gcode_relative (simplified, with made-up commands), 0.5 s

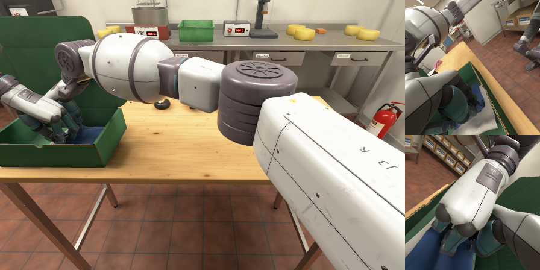R 799 421 47, 14 0 -99, 13 99 2, 0, tips 21 46 154, 28 63 155, 5 61 153. L 715 417 47, 8 0 -100, 0 100 0, 0, tips 18 -47 152, 33 -61 154, 6 -65 153. Base. Head 0 37. Camera 262 0 414, 80 0 -60, 0 -100 0

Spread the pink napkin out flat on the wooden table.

T1 G91 G1 X0.0 Y0.0 Z0.0 A0.0 B0.0 C0.0 S57.9
T1 M100 (thumb) -1.1 -36.5 4.0
T1 M100 (index) 0.3 29.6 0.5
T1 M100 (middle) 0.9 25.3 1.2
T2 G91 G1 X0.0 Y0.0 Z0.0 A0.0 B0.0 C0.0 S57.2
T2 M100 (thumb) -1.2 35.2 3.8
T2 M100 (index) 1.0 -32.6 0.8
T2 M100 (middle) 0.5 -23.0 0.5
